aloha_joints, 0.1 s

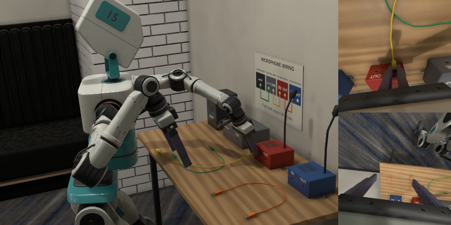R joints 133 107 -84 128 -74 115 -165, 276 -440 1052, 34 6 -94, -17 99 0, 128. L joints 94 -5 -113 51 -95 67 -106, 649 1 832, 39 10 -91, -24 97 0, 15. Torso joints 304. Base. Camera 148 -1707 1609, 8 95 -31, 99 -10 -7
[1.641, -0.088, -1.975, 0.890, -1.664, 1.163, -1.844, 0.12, 2.323, 1.870, -1.469, 2.230, -1.291, 2.002, -2.872, 1.00, 0.304, 0.000, 0.000, 0.000]

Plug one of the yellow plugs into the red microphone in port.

[1.643, -0.084, -1.977, 0.902, -1.665, 1.165, -1.837, 0.11, 2.323, 1.870, -1.469, 2.230, -1.291, 2.002, -2.872, 1.00, 0.304, 0.000, 0.000, 0.000]
